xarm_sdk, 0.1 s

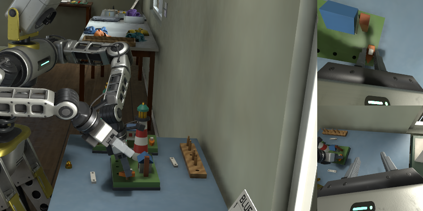R 461 -362 254, 62 44 -65, 58 -82 0, 60. L 428 -79 60, 30 8 -95, 25 -97 0, 23. Base. Camera 680 -1564 728, -10 96 -28, 99 13 6
right.set_servo_cartesian([460.8, -361.9, 253.7, -180.0, -49.8, 35.1])
right.set_gripper_position(463)
left.set_servo_cartesian([427.7, -78.8, 59.9, -179.8, -18.2, 14.5])
left.set_gripper_position(174)
base.move(0.0, 0.0, 0.0)

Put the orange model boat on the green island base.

right.set_servo_cartesian([460.9, -361.8, 253.7, -180.0, -49.7, 35.2])
left.set_servo_cartesian([427.8, -80.2, 57.9, -179.8, -18.2, 14.5])
left.set_gripper_position(99)
base.move(0.0, 0.1, 0.0)
